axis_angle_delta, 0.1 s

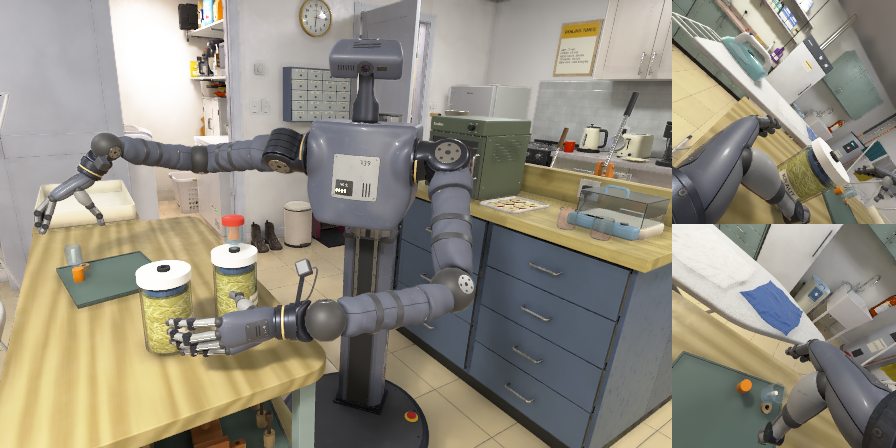R 402 -664 148, 0 1 -100, 76 -65 -1, 96, tips 15 -18 120, 21 110 123, 4 113 122, -13 113 119, -28 110 99. L 586 -140 118, -28 -96 -6, -96 28 2, 96, tips 15 20 118, 21 -114 120, 3 -114 121, -13 -115 117, -29 -112 97. Base. Camera 1146 287 502, -91 -29 -31, -32 95 4

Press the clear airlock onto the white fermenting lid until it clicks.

right position: -1.0 -2.7 -2.6; rotation: -0.22 0.05 0.97 2.8; thumb: 0.0 0.0 0.0; index: 0.0 0.4 -0.2; middle: 0.0 0.0 0.0; ring: 0.0 0.0 0.0; little: 0.0 0.0 -0.1
left position: 0.0 0.0 0.0; gripper: 9.6; thumb: 0.1 0.1 0.0; index: 0.0 0.0 0.0; middle: 0.0 0.0 0.1; ring: 0.0 0.1 0.0; little: 0.0 -0.1 -0.1
